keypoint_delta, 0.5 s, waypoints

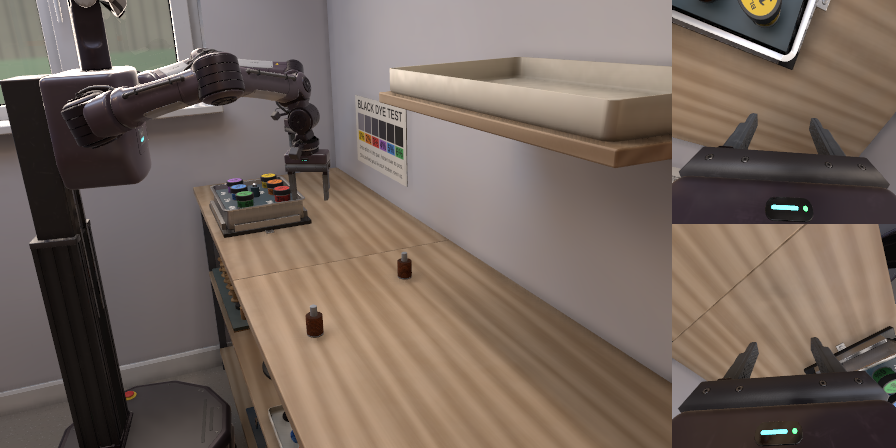R -92 437 1469, 1 100 9, -98 -1 19, 75. L -153 439 2001, 0 100 0, -56 0 83, 75. Base. Camera 587, -2 33 94, 100 6 0

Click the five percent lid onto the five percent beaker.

R547503455497500480497501480 L500500500500501500500501500 B500500500
